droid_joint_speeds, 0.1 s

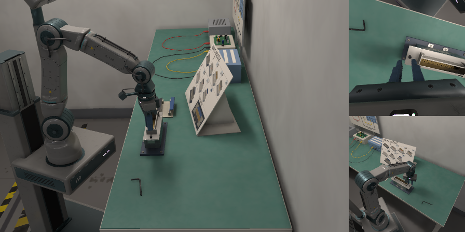R joints -27 3 -15 115 1 61 150, 438 90 134, 1 0 -100, -67 74 0, 21. Torso joints 362. Base. Camera 1124 -1031 909, -40 78 -49, 90 43 -5

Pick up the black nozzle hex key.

[0.23, 0.03, 0.00, 0.07, 0.03, -0.11, -2.06, 0.81, 0.000, 0.000, 0.000, 0.00]
